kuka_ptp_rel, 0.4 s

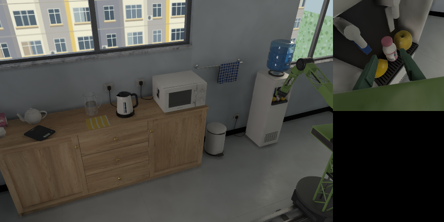R joints -2 65 95 42 -44 -15, 1089 -68 129, 75 -43 -50, -50 -87 0, 57. Torso joints 685. Base. Camera -1427 1864 1568, 84 -18 -51, -20 -98 1

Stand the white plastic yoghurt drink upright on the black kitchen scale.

PTP_REL {A1 1.17, A2 2.51, A3 -4.60, A4 0.05, A5 1.79, A6 -1.56}
GRIP(56.4)
